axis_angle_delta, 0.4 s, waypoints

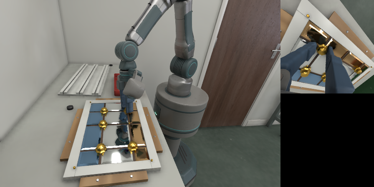R 381 278 33, -7 19 -98, -36 91 20, 33. Base. Camera 440 808 405, -17 -86 -48, -99 15 8

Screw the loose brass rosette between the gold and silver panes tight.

position: 0.1 0.0 -0.2; rotation: -0.01 -0.01 1.00 1.6; gripper: 0.0
base: 0.0 0.0 0.0
